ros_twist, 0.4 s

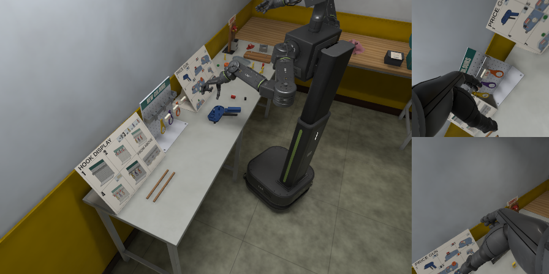R 431 -8 554, 28 79 -54, 93 -37 -7, 81, tips 13 -10 103, 18 89 104, 3 90 105, -11 90 102, -24 88 86. L 231 551 298, -10 41 -91, -89 -44 -11, 70, tips 12 2 104, 20 -81 105, 6 -80 105, -8 -34 55, -18 -33 50. Base. Camera -675 1319 1154, 55 -45 -70, -63 -77 0

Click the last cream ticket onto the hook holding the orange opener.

right_twist: {linear: {x: 0.001, y: 0.001, z: 0.000}, angular: {x: 0.00, y: 0.00, z: 0.00}}
right_gripper: {position: 0.081}
right_thumb: {thumb_x: 0.000, thumb_y: 0.000, thumb_z: 0.000}
right_index: {index_x: 0.000, index_y: 0.000, index_z: 0.000}
right_middle: {middle_x: 0.000, middle_y: 0.000, middle_z: 0.000}
right_ring: {ring_x: 0.000, ring_y: 0.000, ring_z: 0.000}
right_little: {little_x: 0.000, little_y: 0.000, little_z: 0.000}
left_twist: {linear: {x: 0.001, y: 0.001, z: -0.001}, angular: {x: 0.00, y: 0.00, z: 0.00}}
left_gripper: {position: 0.070}
left_thumb: {thumb_x: 0.000, thumb_y: 0.000, thumb_z: 0.000}
left_index: {index_x: 0.000, index_y: 0.000, index_z: 0.000}
left_middle: {middle_x: 0.000, middle_y: 0.000, middle_z: 0.000}
left_ring: {ring_x: 0.000, ring_y: 0.000, ring_z: 0.000}
left_little: {little_x: 0.000, little_y: 0.000, little_z: 0.000}
cmd_vel: {linear: {x: 0.000, y: 0.000}, angular: {z: 0.000}}
